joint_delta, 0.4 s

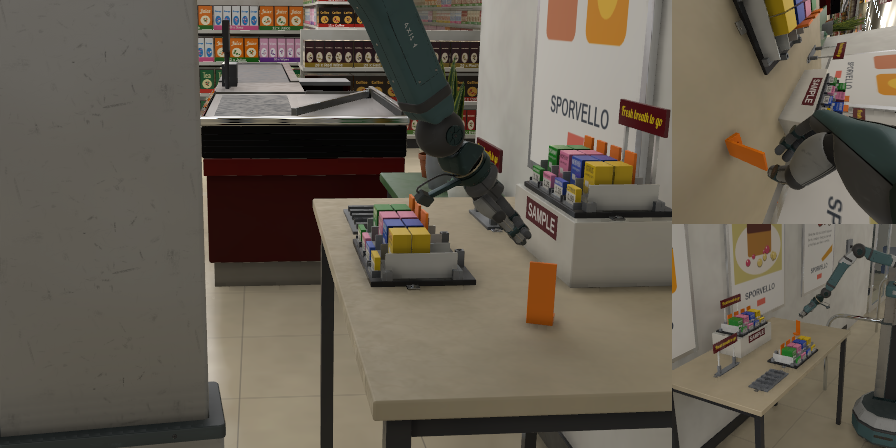R joints 71 63 87 -18 -63, 259 -651 993, -38 -56 -74, 90 -42 -14, 17, tips 15 31 124, 21 63 125, 4 63 125. Torso joints 859. Base. Camera -1011 -75 1348, 95 -20 -24, -20 -98 1

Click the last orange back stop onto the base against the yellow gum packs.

R515573424418558501t500500500i500501500m501500500 B500500500
